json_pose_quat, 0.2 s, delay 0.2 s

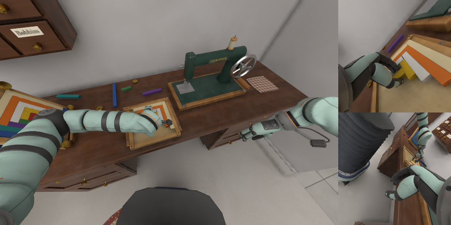R 399 -306 76, 0 0 -100, 0 100 0, 26, tips 13 20 104, 20 59 105, 6 59 105. L 511 117 26, 15 5 -99, -93 -34 -16, 23, tips 12 -21 104, 20 -56 105, 5 -58 105. Base. Head 3 41. Camera 208 3 513, 57 4 -82, 5 -100 -1
{"right": {"position": [0.399, -0.306, 0.076], "rotation": [0.002, 0.002, -1.000, -0.001], "gripper": 0.026, "thumb": [0.013, 0.020, 0.104], "index": [0.020, 0.059, 0.105], "middle": [0.006, 0.059, 0.105]}, "left": {"position": [0.511, 0.117, 0.026], "rotation": [0.064, -0.818, 0.570, -0.049], "gripper": 0.023, "thumb": [0.012, -0.021, 0.104], "index": [0.020, -0.056, 0.105], "middle": [0.005, -0.058, 0.105]}, "base": [0.000, 0.000, 0.000], "head": [0.051, 0.722]}

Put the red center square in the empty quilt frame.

{"right": {"rotation": [0.002, 0.002, -1.000, 0.000], "thumb": [0.012, 0.021, 0.104], "index": [0.020, 0.058, 0.105], "middle": [0.006, 0.058, 0.105]}, "left": {"position": [0.519, 0.118, 0.032], "rotation": [0.144, -0.806, 0.564, -0.107], "gripper": 0.025, "thumb": [0.012, -0.020, 0.104], "index": [0.020, -0.058, 0.105]}}
